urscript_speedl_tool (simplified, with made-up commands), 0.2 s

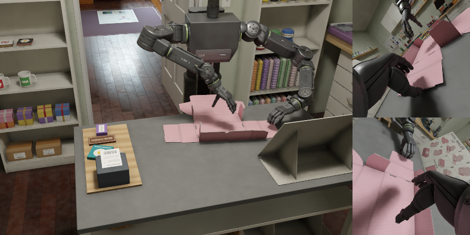R 235 859 1501, -3 100 0, 94 3 -34, 81, tips 13 -11 103, 17 90 104, 3 89 105, -11 90 102, -23 85 87. L 486 944 1510, -44 87 -23, 77 50 40, 50, tips 13 -8 105, 18 -70 106, 3 -71 105, -10 -71 102, -23 -70 93. Base. Camera 975, 1 52 85, 100 -1 0

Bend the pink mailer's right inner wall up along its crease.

right: speedl(in_tool([0.105, 0.175, 0.066, 0.02, -0.03, -1.04]), a=5)
right: rq_move(0)
right: set_thumb([0.000, 0.000, 0.000])
right: set_index([0.000, 0.000, 0.000])
right: set_middle([0.000, 0.000, 0.000])
right: set_ring([0.000, 0.000, 0.000])
right: set_little([0.000, 0.000, 0.000])
left: speedl(in_tool([0.000, 0.002, -0.001, 0.00, 0.00, 0.00]), a=5)
left: rq_move(99)
left: set_thumb([0.000, 0.000, 0.000])
left: set_index([0.000, 0.000, 0.000])
left: set_middle([0.000, 0.000, 0.000])
left: set_ring([0.000, 0.000, 0.000])
left: set_little([0.000, 0.000, 0.000])
set_base([0.000, 0.000, 0.00])
